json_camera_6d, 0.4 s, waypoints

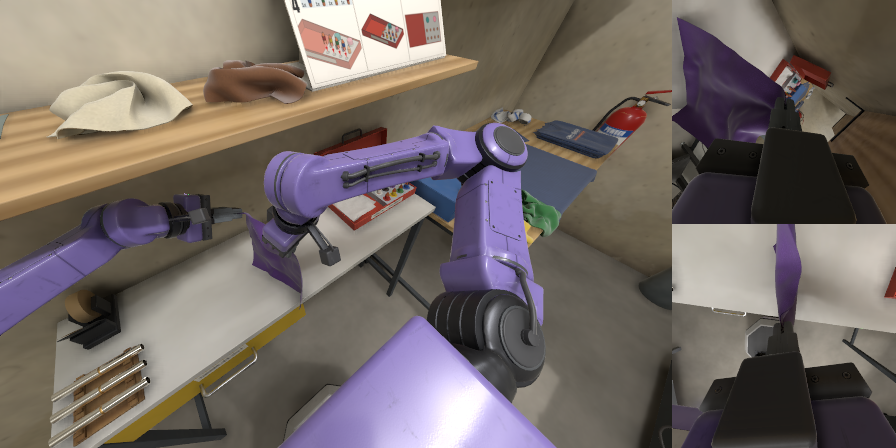R -101 51 468, -27 50 83, 57 -61 55, 2. L -249 -27 551, 50 -14 86, 4 -98 -18, 2. Base. Head -38 48. Camera 616, 0 -67 -74
{"right": {"position": [-0.101, 0.051, 0.468], "rotation": [-0.779, -0.615, 0.119, 0.567, -0.612, 0.551], "gripper": 0.002}, "left": {"position": [-0.249, -0.027, 0.551], "rotation": [-0.865, -0.129, 0.485, 0.044, -0.982, -0.183], "gripper": 0.002}, "base": [0.000, 0.000, 0.000], "head": [-0.665, 0.838]}

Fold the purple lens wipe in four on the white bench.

{"right": {"position": [-0.121, 0.064, 0.479], "rotation": [-0.695, -0.690, 0.200, 0.685, -0.553, 0.474], "gripper": 0.000}, "left": {"position": [-0.254, -0.038, 0.584], "rotation": [-0.825, -0.270, 0.497, 0.185, -0.959, -0.215], "gripper": 0.000}, "base": [0.000, 0.000, 0.000], "head": [-0.665, 0.838]}
